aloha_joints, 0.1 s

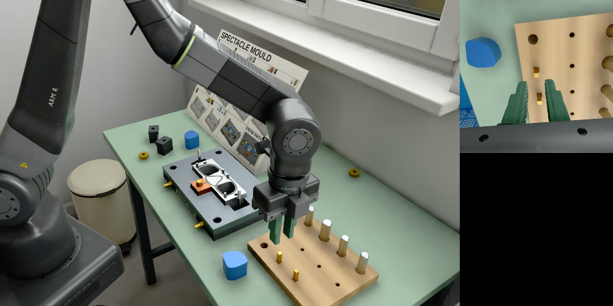R joints 52 37 88 0 55 -117, 309 -424 89, 0 0 -100, 90 -43 0, 21. Torso joints 355. Camera -166 -630 611, 69 47 -56, 56 -83 0
[0.906, 0.648, 1.532, 0.001, 0.963, -2.035, 0.19, 0.355]

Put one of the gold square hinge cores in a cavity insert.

[0.910, 0.671, 1.546, 0.004, 0.918, -2.061, 0.19, 0.355]
